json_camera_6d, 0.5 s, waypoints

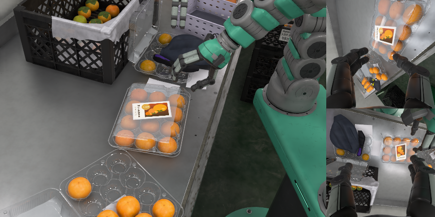R 45 -282 1058, -5 72 69, -6 69 -72, 126, tips 0 -75 146, 12 74 147, -12 74 147. L 64 -78 1048, -66 60 45, 75 43 51, 55, tips 0 37 145, 12 -36 147, -12 -35 147. Camera 866, 5 -72 -70
{"right": {"position": [0.045, -0.282, 1.058], "rotation": [0.997, 0.082, -0.011, -0.065, 0.691, -0.720], "gripper": 0.126, "thumb": [0.000, -0.075, 0.146], "index": [0.012, 0.074, 0.147], "middle": [-0.012, 0.074, 0.147]}, "left": {"position": [0.064, -0.078, 1.048], "rotation": [-0.112, -0.671, 0.733, 0.746, 0.430, 0.508], "gripper": 0.055, "thumb": [0.000, 0.037, 0.145], "index": [0.012, -0.036, 0.147], "middle": [-0.012, -0.035, 0.147]}}

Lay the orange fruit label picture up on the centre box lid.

{"right": {"position": [0.045, -0.282, 1.058], "rotation": [0.997, 0.081, -0.012, -0.065, 0.692, -0.719], "gripper": 0.126, "thumb": [0.000, -0.075, 0.146], "index": [0.012, 0.074, 0.147], "middle": [-0.012, 0.074, 0.147]}, "left": {"position": [0.072, -0.093, 1.010], "rotation": [-0.113, -0.665, 0.738, 0.796, 0.384, 0.468], "gripper": 0.056, "thumb": [0.000, 0.037, 0.146], "index": [0.012, -0.036, 0.147], "middle": [-0.012, -0.036, 0.147]}}
